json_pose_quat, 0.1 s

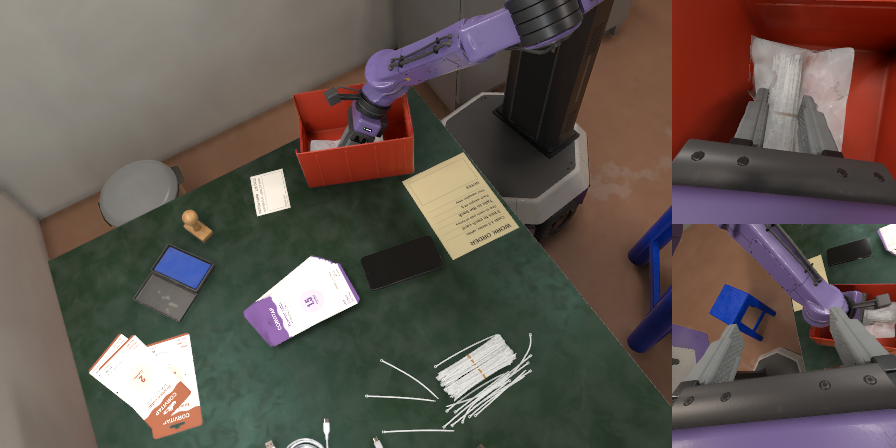R 416 -23 380, 2 77 -64, 95 -21 -22, 94. L 593 47 39, 58 -9 -81, -51 -82 -28, 34. Camera 937 733 1068, -19 -47 -86, -80 59 -14
{"right": {"position": [0.416, -0.023, 0.380], "rotation": [0.339, -0.733, -0.531, -0.258], "gripper": 0.094}, "left": {"position": [0.593, 0.047, 0.039], "rotation": [0.053, -0.902, 0.299, -0.306], "gripper": 0.034}}

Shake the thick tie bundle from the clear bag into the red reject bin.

{"left": {"position": [0.593, 0.048, 0.037], "gripper": 0.049}}
